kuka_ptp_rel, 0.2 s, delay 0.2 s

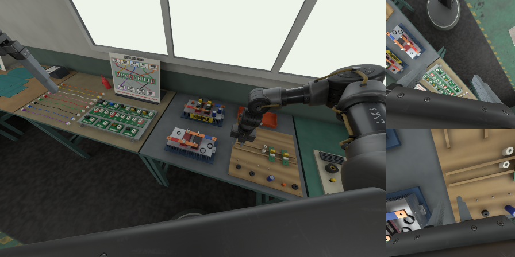R joints 89 41 -119 108 -62 -9 1, 464 -302 914, 0 0 -100, -44 -90 0, 30. L joints 161 37 -131 114 -79 51 165, 400 320 1362, 0 0 -100, -22 98 0, 110. Torso joints 844. Base. Camera 125 -10 1532, 61 -8 -79, -14 -99 0

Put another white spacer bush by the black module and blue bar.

R: PTP_REL {A1 -0.72, A2 5.49, A3 -1.40, A4 -2.27, A5 2.13, A6 0.35, A7 -7.70}
L: PTP_REL {A1 0.00, A2 0.10, A3 0.01, A4 0.11, A5 0.02, A6 -0.06, A7 0.05}
